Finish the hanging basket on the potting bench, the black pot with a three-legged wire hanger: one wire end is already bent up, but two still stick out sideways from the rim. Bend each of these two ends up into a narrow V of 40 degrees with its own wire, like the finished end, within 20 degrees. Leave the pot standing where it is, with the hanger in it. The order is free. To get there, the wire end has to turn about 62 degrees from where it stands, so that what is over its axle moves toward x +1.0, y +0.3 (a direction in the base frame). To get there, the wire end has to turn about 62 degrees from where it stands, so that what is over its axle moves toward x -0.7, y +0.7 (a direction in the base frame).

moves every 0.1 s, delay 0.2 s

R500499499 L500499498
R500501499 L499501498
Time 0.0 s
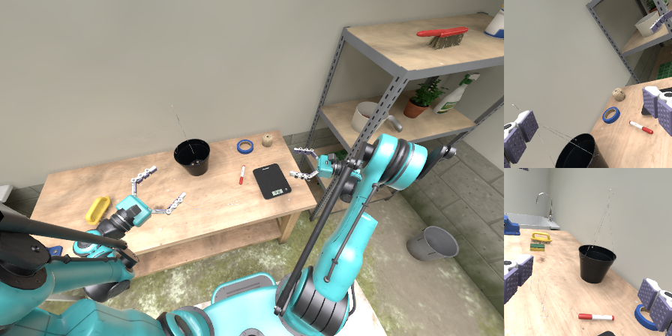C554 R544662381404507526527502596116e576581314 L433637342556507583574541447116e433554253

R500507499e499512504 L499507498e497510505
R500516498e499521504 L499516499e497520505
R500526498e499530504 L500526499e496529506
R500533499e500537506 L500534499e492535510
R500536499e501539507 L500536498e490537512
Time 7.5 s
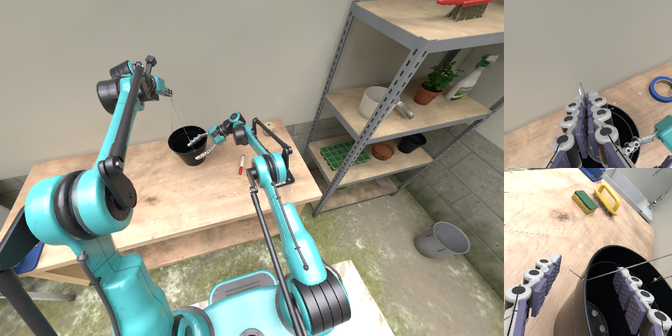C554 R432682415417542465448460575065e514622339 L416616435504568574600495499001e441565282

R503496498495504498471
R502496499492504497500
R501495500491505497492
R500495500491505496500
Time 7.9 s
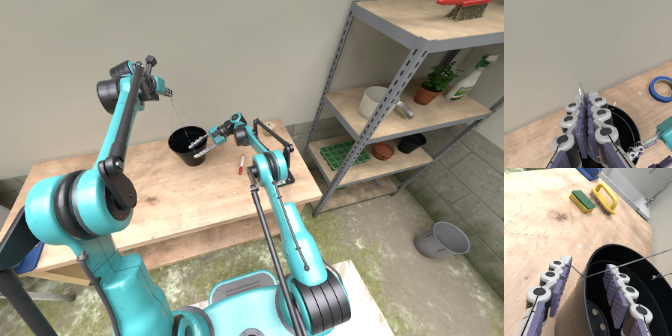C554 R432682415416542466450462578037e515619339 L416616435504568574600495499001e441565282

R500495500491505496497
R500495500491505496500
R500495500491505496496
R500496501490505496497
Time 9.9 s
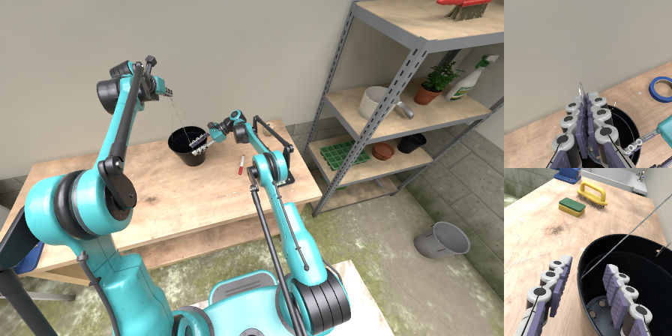C554 R432679417416542467462496592040e515620339 L416616435504568574600495499001e441565282

R530481514498506500516
R530480519496511500500
R527481521495516500500
R521485522494520500500
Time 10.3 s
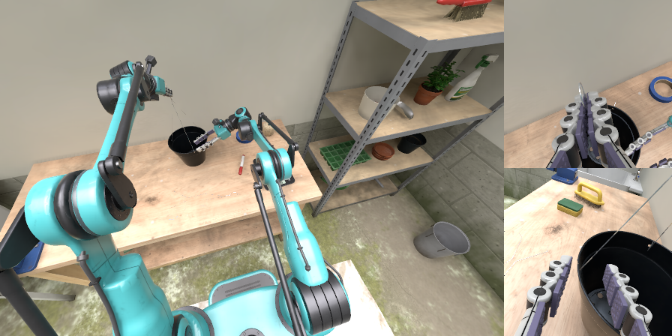C554 R439675420415542469465497594040e518618339 L416616435504568574600495499001e441565282

R517488521494523500500
R513491520494524500500
R511493520494524500500
R509495519493524500500
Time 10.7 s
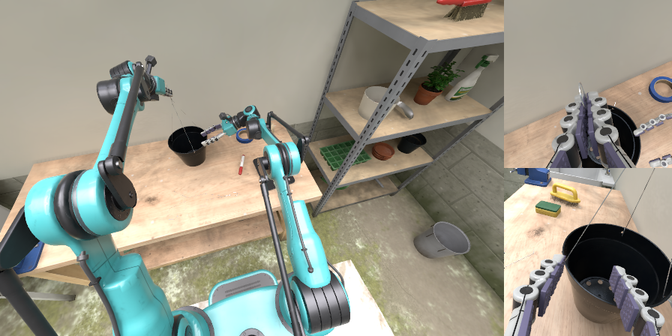C554 R445671427410540485485503599056e523609338 L416616435504568574600495499001e441565282

R507496519493523500500
R506497519494523500500
R505498519494523500500
R503499519494524500500
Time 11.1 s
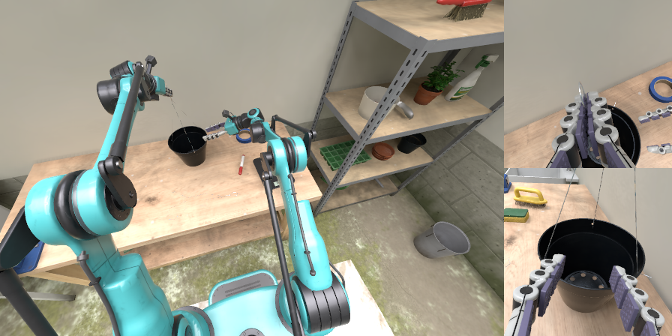C554 R448670433408540505510511599056e525601335 L416616435504568574600495499001e441565282

R502501519494524500500
R500503519494524500500
R499505520494523500500
R497507520494522500500
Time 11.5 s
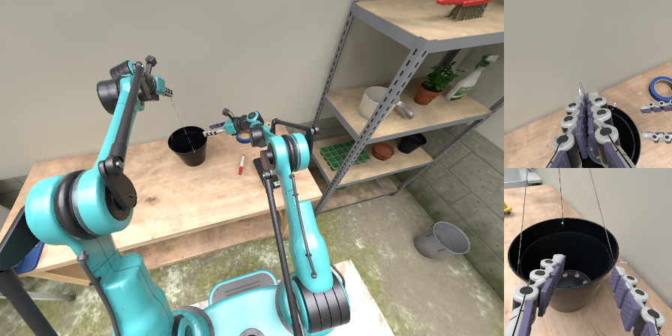C554 R449670439412541524534517593056e524596332 L416616435504568574600495499001e441565282

R494510519495520500500
R491512516496515500500
R490513513497511500500
R492509508
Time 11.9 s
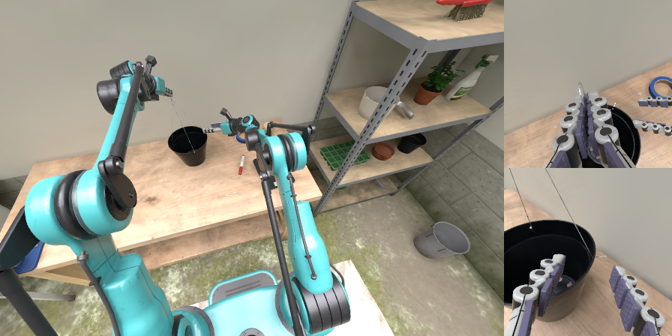C554 R448673446419543541554523581056e522594331 L416616435504568574600495499001e441565282

hold
hold
hold
R501499499
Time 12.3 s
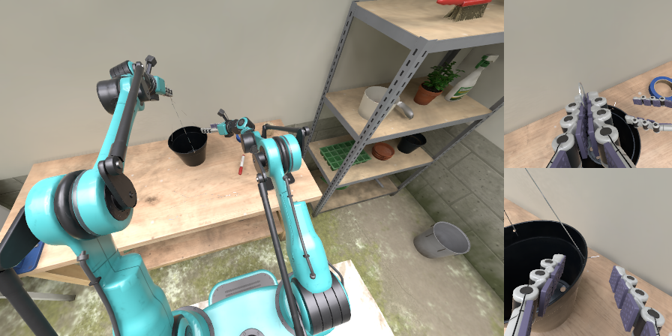C554 R446676449423544546559525577056e519596331 L416616435504568574600495499001e441565282

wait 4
R501499499
hold
hold
R490505506500499500500
R479511513501498500500
R469516518
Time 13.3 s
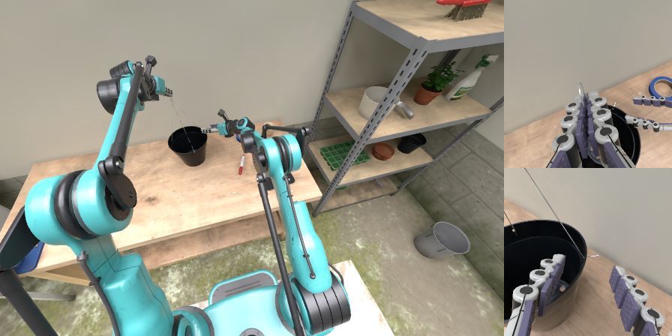C554 R446676449423544546559525577056e519596331 L416616435504568574600495499001e441565282

R467517519501498500500
R472514514
R480510510500499500481
R489505505500500500500
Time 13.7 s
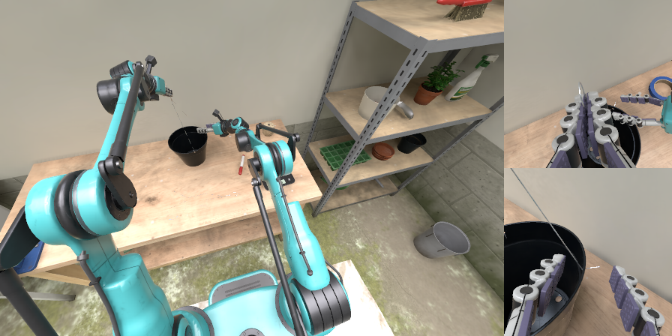C554 R437681454422544544558524578056e516605334 L416616435504568574600495499001e441565282

R495502503500500500477
R498498500502500499500
R500496499503499499500
R500494498504498498500
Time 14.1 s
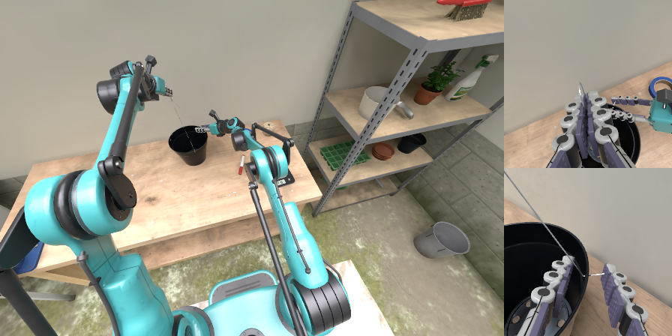C554 R433683457422544544557524578035e514611336 L416616435504567574600495499001e441565282

R500493497505497498494
R499493497505497498500
R499493496505497498495
R499493496505497498500
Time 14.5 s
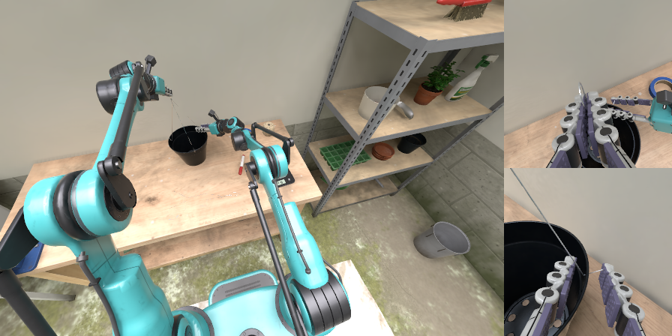C554 R433683457422544544556519581029e513611336 L416615435504567574600495500001e441565282

R499493496505497498497
R500494496505497498500
R500495496505497498496
R500495496505498497500
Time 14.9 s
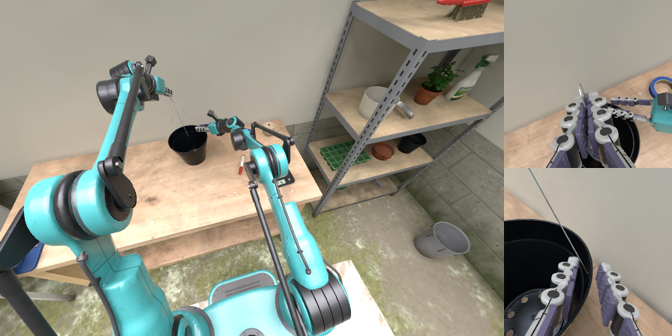C554 R433681456422544544554513583023e513609336 L416616435504567574600495499001e441565282

R499496496505498497500
R499496496505497497500
R499496496505497498520
hold
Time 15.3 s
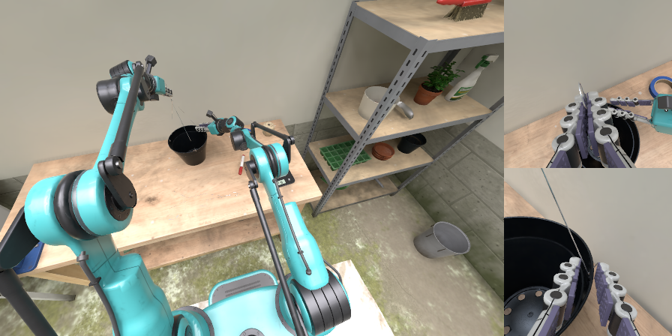C554 R433680455422544544552507585019e513608335 L416616435504568573600495499001e441565282

hold
hold
hold
hold
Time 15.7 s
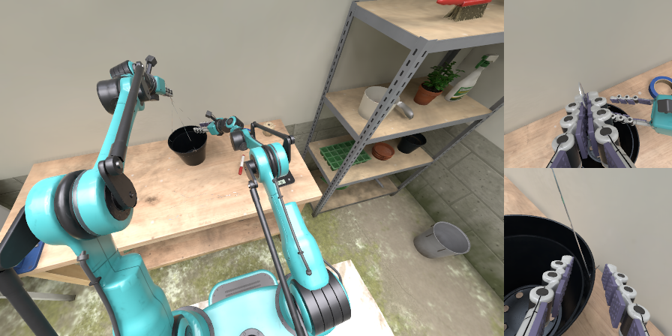C554 R432680455421543544550504586040e513607335 L416616435504568574600495499001e441565282

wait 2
R507495496 L501499499500500500540
R514491492 L501499499500500500540
R523485486 L501498499500500500540
R530479482500499499500 L501498498500500500540
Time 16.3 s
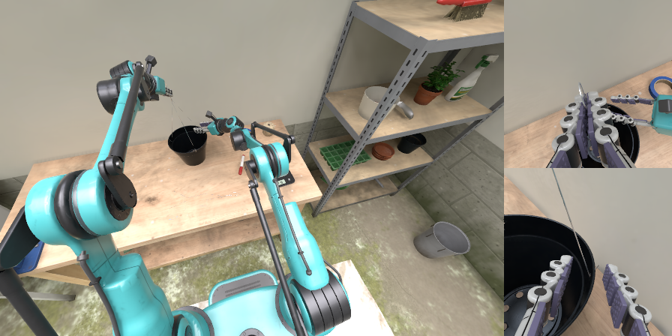C554 R433679454421543544550504586040e513607334 L416616435504568574600495499001e441565282

R537473476499498497500 L501498498500500500540
R543469472499497495500 L500499498500500500517
R547467468498495493500
R548467465498494491500 L500498498
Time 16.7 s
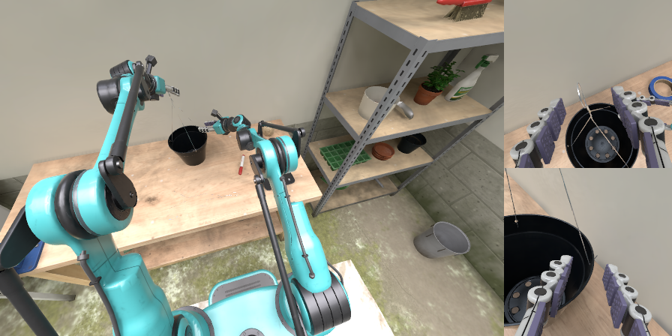C554 R444672448422545543550503587039e519594330 L416616435504568573600495499061e441565282

R546469466497493491500 L500493493
R541472468497493490500 L500488486
R533478474497494491500 L500479472
R525483479498495493500 L500474459
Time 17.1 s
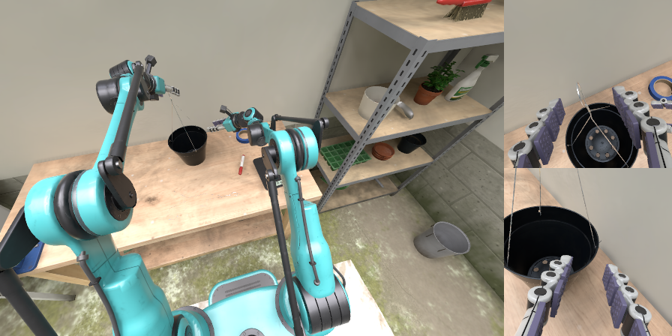C554 R456664439424552538545501589039e524583324 L416615434504568573600495499061e441565282

R516489486 L501472449
L502475443
L503481444
L503487448
